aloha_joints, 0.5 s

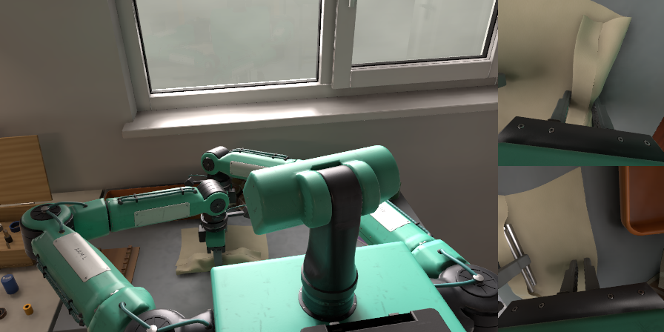R joints 89 -10 -97 41 106 -94 -34, 655 120 17, -26 0 -97, 96 -8 -26, 12. L joints 94 39 -100 113 90 -82 -22, 517 146 17, -1 0 -100, -100 9 1, 36. Torso joints 480. Base. Camera -327 146 829, 85 -10 -52, -14 -99 -4
[1.638, 0.688, -1.742, 1.971, 1.577, -1.439, -0.379, 0.33, 1.555, -0.182, -1.685, 0.720, 1.847, -1.645, -0.592, 0.11, 0.480, 0.000, 0.000, 0.000]

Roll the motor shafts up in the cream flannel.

[1.638, 0.689, -1.741, 1.976, 1.574, -1.440, -0.375, 0.30, 1.554, -0.184, -1.685, 0.715, 1.847, -1.649, -0.595, 0.11, 0.480, 0.000, 0.000, 0.000]
